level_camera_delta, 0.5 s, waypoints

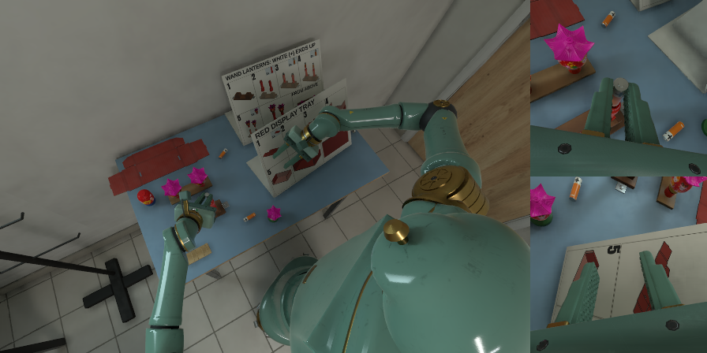R 80 814 427, -62 75 -24, -74 -46 49, 42. L -166 828 293, 16 63 76, 98 1 -21, 13. Base. Camera 997, 3 91 41, 100 -3 0

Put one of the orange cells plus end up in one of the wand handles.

R500500500 L500525500500500500487 B500500500
